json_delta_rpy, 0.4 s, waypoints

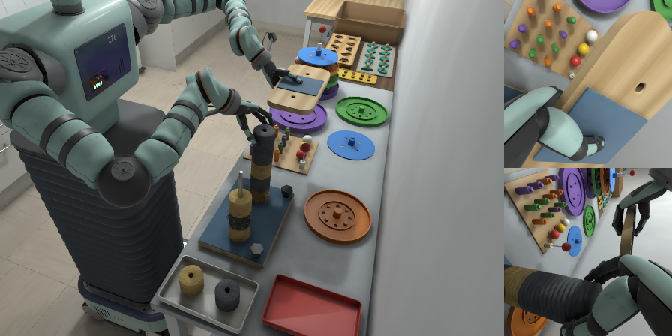R 483 48 252, 62 -17 -76, 26 97 0, 59, tips 12 3 104, 17 75 105, 3 75 105. L 525 260 295, 99 -16 0, 0 0 100, 15, tips 12 -26 104, 18 -53 105, 3 -53 105. Base. Camera 672 -655 787, -21 71 -67, 95 32 4

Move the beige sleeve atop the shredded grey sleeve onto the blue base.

{"right": {"position": {"x": -37.1, "y": -12.7, "z": 36.9}, "rotation": {"roll": 0.0, "pitch": -0.1, "yaw": 0.0}, "grip": 0.91, "thumb": {"thumb_x": 1.1, "thumb_y": -7.2, "thumb_z": 0.1}, "index": {"index_x": 0.0, "index_y": 6.6, "index_z": -0.1}, "middle": {"middle_x": 1.0, "middle_y": 6.9, "middle_z": 0.1}}, "left": {"position": {"x": -0.6, "y": 0.2, "z": 0.8}, "rotation": {"roll": 0.0, "pitch": -0.1, "yaw": 0.0}, "grip": 0.00, "thumb": {"thumb_x": 1.4, "thumb_y": -13.1, "thumb_z": -4.4}, "index": {"index_x": -1.4, "index_y": 10.7, "index_z": -3.4}, "middle": {"middle_x": 0.3, "middle_y": 5.3, "middle_z": -2.5}}}
